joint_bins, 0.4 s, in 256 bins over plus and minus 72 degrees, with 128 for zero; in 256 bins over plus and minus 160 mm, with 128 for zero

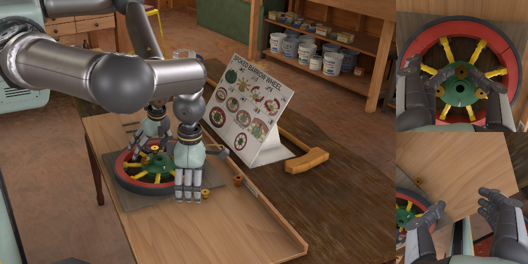R joints 112 69 -127 123 -72 -2 -100, 407 -364 927, 0 0 -100, -49 -87 0, 64, tips 0 -42 145, 23 40 146, 0 40 146, -23 40 147. L joints 96 -10 -125 91 -70 8 9, 425 0 841, 0 28 -96, 100 -1 0, 21, tips 0 20 144, 23 -81 144, 0 -19 146, -23 -78 145. Torso joints 774. Base. Camera 84 -1168 1587, 34 80 -49, 92 -40 0

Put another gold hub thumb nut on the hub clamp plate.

128 128 128 128 128 128 128 130 128 128 128 128 128 128 128 128 128 128 128 128 128 128 128 128 128 128 128 55 128 140 131 128 128 128 128 112 133 128 128 128 128 128 128 128
